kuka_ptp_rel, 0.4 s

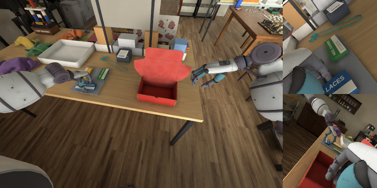R joints 57 41 -18 100 98 -90 -54, 654 -212 190, 0 27 -96, 1 96 27, 34, tips 21 31 153, 30 85 155, 6 85 154. L joints 29 72 -20 108 45 -52 35, 638 510 28, 0 5 -100, -100 -5 0, 51, tips 22 -25 153, 30 -97 154, 6 -95 154. Torso joints 475. Base. Camera 191 14 629, 60 12 -79, 20 -98 0

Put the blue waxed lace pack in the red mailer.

R: PTP_REL {A1 -0.08, A2 0.06, A3 0.08, A4 0.09, A5 0.06, A6 0.01, A7 -0.01}
R: GRIP(34.3)
L: PTP_REL {A1 0.35, A2 1.71, A3 0.93, A4 1.41, A5 1.77, A6 -1.11, A7 0.27}
L: GRIP(34.5)
L: SET_thumb({thumb_x -0.3, thumb_y -1.9, thumb_z -0.3})
L: SET_index({index_x -0.1, index_y 2.4, index_z -0.1})
L: SET_middle({middle_x -0.1, middle_y 3.0, middle_z -0.3})
